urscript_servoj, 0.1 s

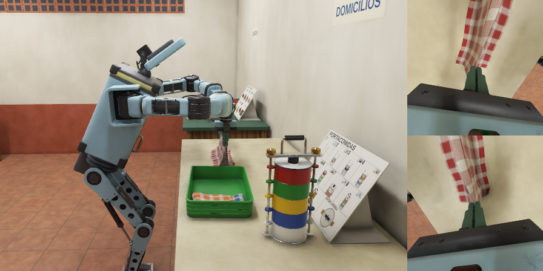R joints 118 30 -96 95 92 -84 -23, 521 -126 118, 0 1 -100, 100 -3 0, 2. L joints 124 24 -105 92 97 -78 -26, 528 99 119, 1 0 -100, -100 3 -1, 2. Torso joints 413. Base. Camera 269 -1713 580, 8 96 -25, 100 -9 0
servoj([2.0637, 0.5225, -1.6804, 1.6623, 1.5985, -1.4734, -0.4062]) # right
rq_move(250) # right
servoj([2.1708, 0.4222, -1.8264, 1.5997, 1.6932, -1.3698, -0.4499]) # left
rq_move(250) # left
set_torso([0.413])
set_base([0.000, 0.000, 0.0000])

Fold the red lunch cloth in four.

servoj([2.1032, 0.5158, -1.6560, 1.6448, 1.6372, -1.5148, -0.4359]) # right
rq_move(249) # right
servoj([2.2122, 0.4305, -1.8033, 1.6073, 1.7292, -1.4097, -0.4364]) # left
rq_move(251) # left
